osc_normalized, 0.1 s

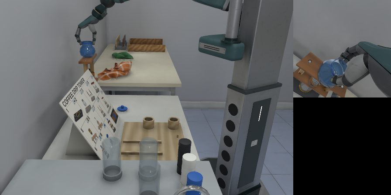R 418 695 368, 0 0 -100, 48 88 0, 46, tips 16 15 124, 24 76 125, 6 77 125. Base. Camera -892 1080 600, 81 -46 -37, -49 -87 2

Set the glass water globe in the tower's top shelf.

[0.000, 0.000, 0.000, 0.000, 0.000, 0.000, 0.34, 0.000, 0.000, 0.000, 0.000, 0.000, 0.000, 0.000, 0.000, 0.000, 0.000, 0.000, 0.000]
